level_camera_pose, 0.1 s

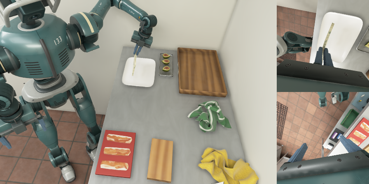R -373 659 402, 0 100 0, 80 0 59, 110. L 8 739 1013, -30 95 3, 95 31 -10, 6. Base. Camera 902, 2 73 69, 100 -3 0
R407665350500600500580500559110 L502685503470595503595531490006 B500500500

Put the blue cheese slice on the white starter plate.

L502685503469595503595531490008
